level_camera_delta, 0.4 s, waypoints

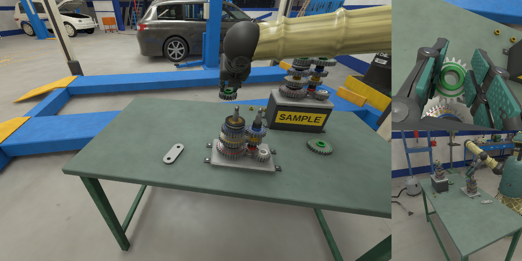R 117 221 599, 6 67 74, 100 0 -8, 32. Base. Head -11 35. Camera 484, 0 58 82, 100 0 0

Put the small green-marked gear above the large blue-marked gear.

R516481412499509499490
